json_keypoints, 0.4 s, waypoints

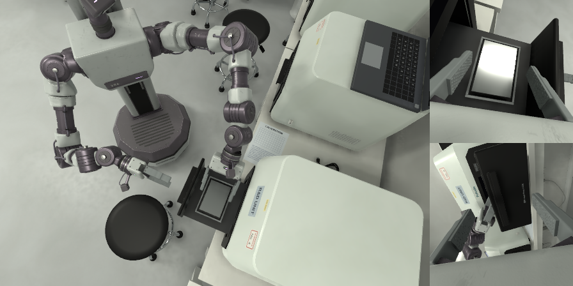R 609 15 897, 70 70 -14, -9 -10 -99, 104. L 714 167 904, 53 -53 -67, -71 -71 0, 98. Camera 820 73 1751, -31 18 -93, 39 92 4
{"right": {"points": [524.5, -68.6, 913.6, 614.7, 21.4, 958.2, 603.2, 8.6, 835.7]}, "left": {"points": [650.3, 229.8, 983.7, 672.1, 125.0, 903.7, 755.2, 208.2, 903.8]}}

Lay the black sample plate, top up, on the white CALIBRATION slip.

{"right": {"points": [514.7, -94.1, 914.1, 604.3, -3.8, 959.1, 593.3, -16.4, 836.7]}, "left": {"points": [652.9, 228.2, 982.7, 675.5, 123.3, 903.0, 758.2, 206.9, 903.3]}}
